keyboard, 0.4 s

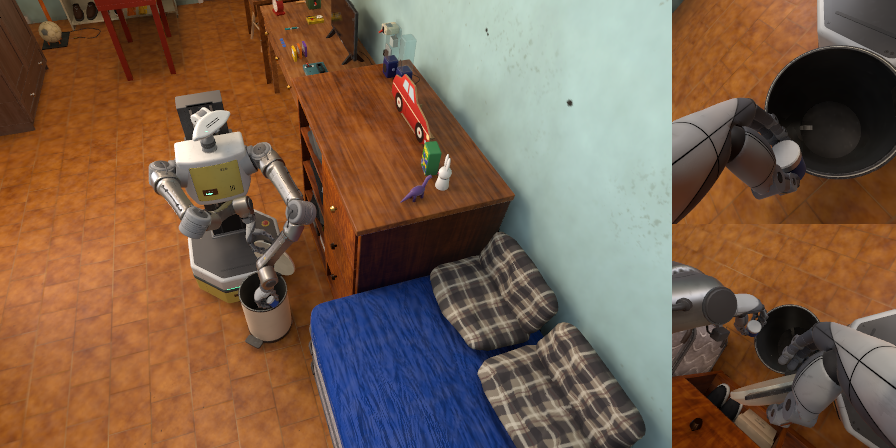R -332 1725 1354, 78 61 -12, -59 67 -44, 59, tips 12 13 134, 25 88 136, 6 89 135, -11 89 131. L -316 1918 1162, 42 90 7, 90 -43 9, 38, tips 14 -21 134, 25 -76 135, 7 -76 135, -11 -70 131. Camera 2315, 0 76 65, 100 0 0

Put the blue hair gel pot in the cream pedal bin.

R> x1 L> a16 f62 w49 i7 e7 l2 x15 thumb 0 1 0
